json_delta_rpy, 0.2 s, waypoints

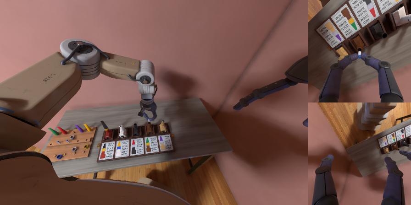R 345 -194 448, 0 0 -100, 0 100 0, 126, tips 0 -74 146, 0 74 147. L 425 183 146, 0 0 -100, 4 100 0, 3, tips 0 10 145, 0 -10 146. Base. Head 20 45. Camera 93 28 649, 66 24 -71, 34 -94 0

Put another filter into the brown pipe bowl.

{"right": {"position": {"x": -0.1, "y": 0.1, "z": 0.0}, "index": {"index_x": 0.0, "index_y": -0.1, "index_z": 0.0}}, "left": {"position": {"x": -0.3, "y": 0.2, "z": -5.9}, "rotation": {"roll": -0.2, "pitch": 0.0, "yaw": 0.0}, "grip": 0.00, "thumb": {"thumb_x": 0.0, "thumb_y": -7.7, "thumb_z": -3.1}, "index": {"index_x": 0.0, "index_y": 11.3, "index_z": -5.2}}, "base": {"forward": 0.1, "left": 0.0, "turn_left": 0.0}}
